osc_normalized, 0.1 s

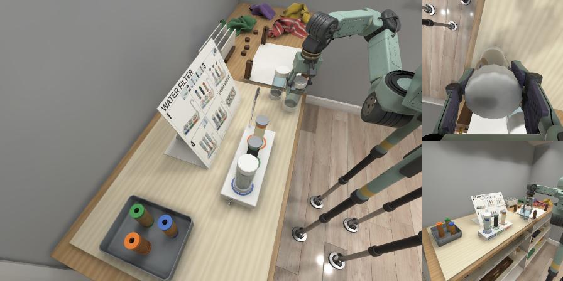R 525 16 128, 0 0 -100, 82 57 0, 57. Base. Camera 361 744 685, 39 -44 -81, -77 -64 -2

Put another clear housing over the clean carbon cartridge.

[-0.009, 0.069, 0.099, 0.002, -0.001, 0.101, 0.20, 0.000, 0.000, 0.000]
